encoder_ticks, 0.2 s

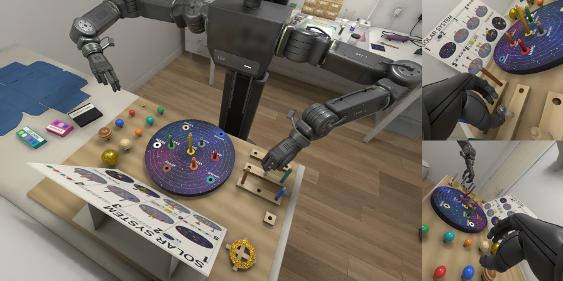R joints 56 89 -57 103 138 -56 -65, 453 -336 1012, 15 29 -95, 43 84 33, 30, tips 13 18 104, 20 60 105, 5 61 105, -8 34 55, -18 33 50. L joints 104 85 -115 128 72 -43 18, 434 273 932, 2 -1 -100, -86 52 -2, 28, tips 13 -19 104, 20 -60 105, 5 -59 105, -8 -33 56, -18 -33 50. Torso joints 698. Base. Camera 847 221 1488, -57 -23 -79, -45 89 6
2681,3058,1402,3220,3614,1409,1312,30,13,18,104,20,60,105,5,61,105,-8,34,55,-18,33,50,3226,3013,743,3509,2871,1553,2258,28,13,-19,104,20,-60,105,5,-59,105,-8,-33,56,-18,-33,50,698,0,0,2048

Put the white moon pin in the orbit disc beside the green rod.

2681,3058,1402,3220,3614,1408,1312,30,13,17,105,21,61,106,6,61,105,-8,34,56,-18,32,51,3202,3003,731,3499,2840,1581,2272,27,13,-19,104,19,-59,105,4,-59,105,-8,-33,56,-18,-33,50,698,0,0,2048
